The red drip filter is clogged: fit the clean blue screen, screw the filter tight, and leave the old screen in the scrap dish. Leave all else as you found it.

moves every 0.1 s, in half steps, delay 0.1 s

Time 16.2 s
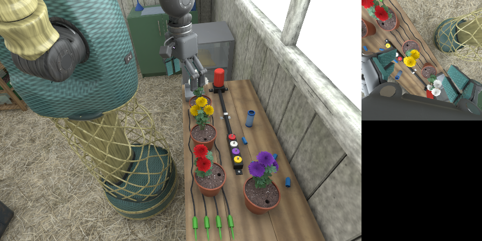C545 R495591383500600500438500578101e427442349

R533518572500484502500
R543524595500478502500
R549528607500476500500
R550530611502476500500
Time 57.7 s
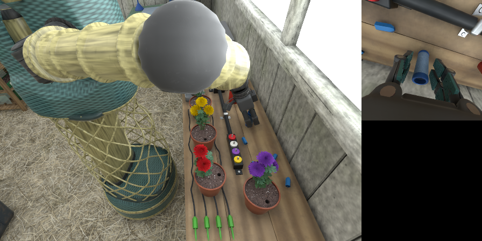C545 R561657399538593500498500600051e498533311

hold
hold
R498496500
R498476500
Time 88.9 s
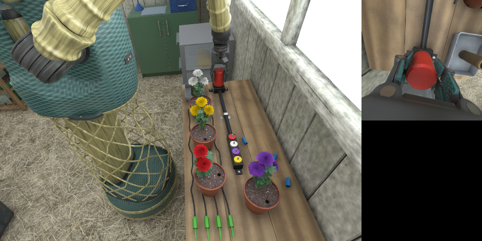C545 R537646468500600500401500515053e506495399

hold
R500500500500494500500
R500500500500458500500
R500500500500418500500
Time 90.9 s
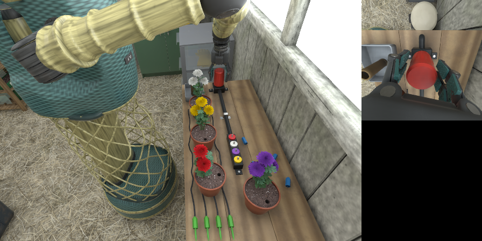C545 R537646468500600500598500482066e519528367

R500500500500400500500
R500500500500400500500
R500500500500398498500
R498500500500398498500
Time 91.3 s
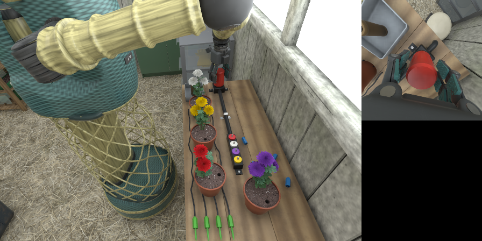C545 R537647468500600500584500555066e520533363

R498500500500426500500
R500500500500466500500
hold
hold
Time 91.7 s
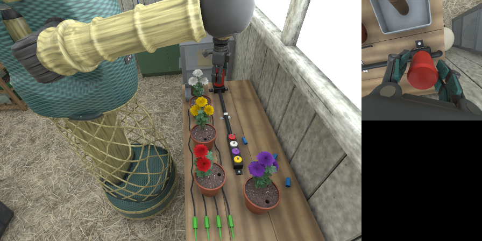C545 R537647468500600500544500590066e520536362

R500500500500502500460
R500500500500502500460
R500500500500500500460
R500500500500500500460
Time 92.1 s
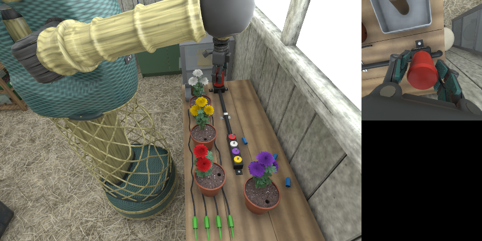C545 R537647468500600500544500590050e520536362

R500500500500510500490
R500500500500548500490
R500500500500586502490
R500500500500602502500
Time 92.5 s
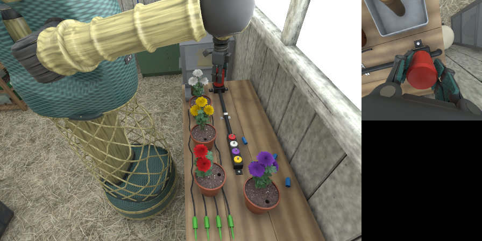C545 R537647468500600500564500577050e520534363

R500500500500606502500
R500500500500606502500
R500500500500606502500
R500500500500606502500
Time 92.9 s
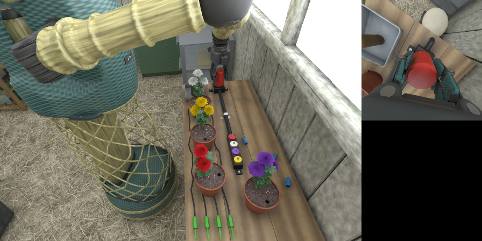C545 R537647468501600500598499518050e519530365

R500500500500604502500
R500500500500606504500e495474520
R500500500500606504500
R500500500500606504500
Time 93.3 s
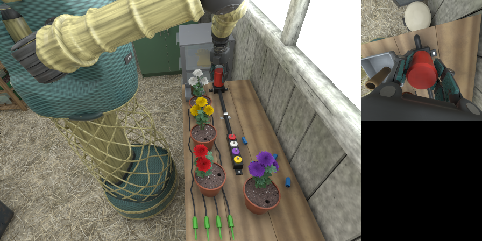C545 R537647468501600500582499443050e518524369

R500500500502606502500
R502500500502606502500
R502502500502606502500
R502502500502606502500e488464529
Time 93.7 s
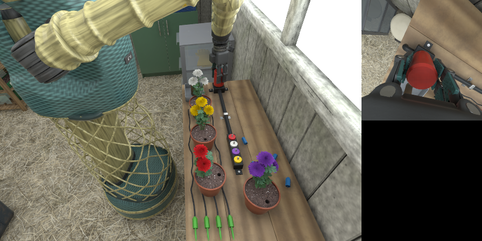C545 R537647468500600499517499401050e517518374

R500502500502604500500
R500502500500604500500
R500502500500602500500
R500502500500584500500
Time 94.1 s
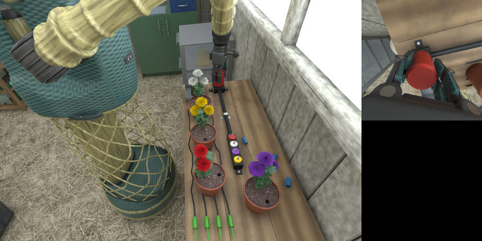C545 R537647468500600500442500419050e514510381

R500502500500562500500
R500500500500542500500
R500500500500530500500
R500502500500524500500
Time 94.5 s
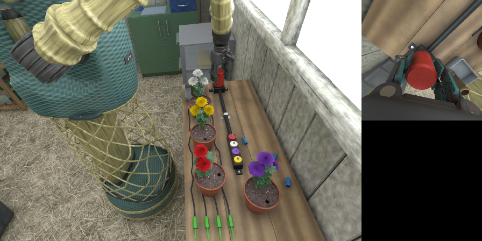C545 R537647468500600500410500456050e511504387

R500502500500524500500
R500502500498518500500
R500502500500516500500
R500500500500498500500
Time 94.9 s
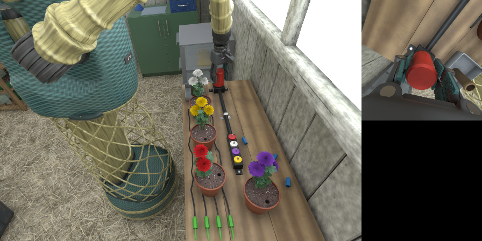C545 R537647468500600500405500468050e510503389

hold
hold
hold
hold
R500500500500498500530
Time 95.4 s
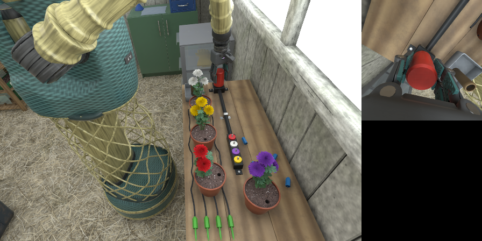C545 R537647468500600500406500467050e511503389

hold
hold
hold
hold
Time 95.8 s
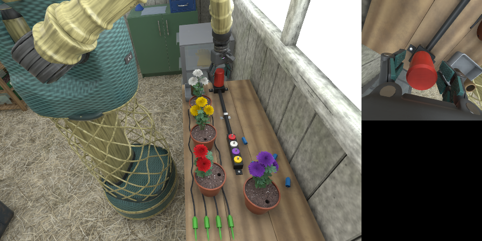C545 R537647468500600500406500466080e511503389

hold
R500488500
R500466500
R500440500
R500418498
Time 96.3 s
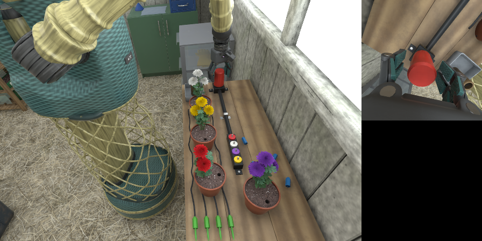C545 R537644468500600500406500466080e510501388

R500412500
R498424500
R498442500
R500460500
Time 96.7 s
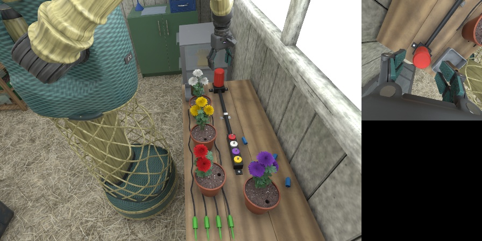C545 R537626468500600500406500466080e504492381

R500478500
hold
R500498500
hold
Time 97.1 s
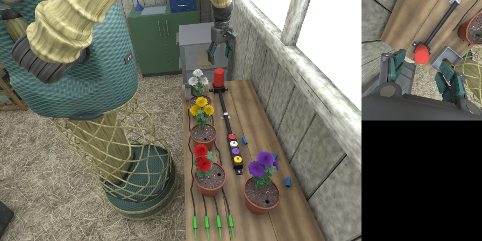C545 R537621468500600500406500466080e503490379

R500500500
hold
hold
hold
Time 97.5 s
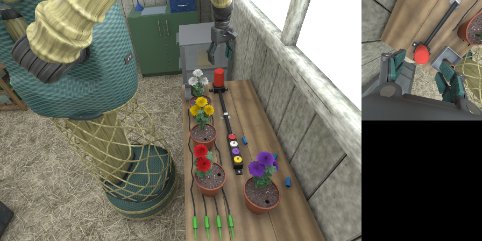C545 R537621468500600500406500466080e503490379

hold
hold
hold
hold
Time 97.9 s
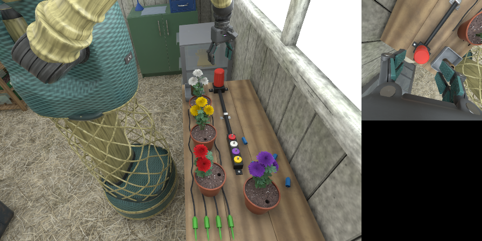C545 R537621468500600500406500466080e503490379

done
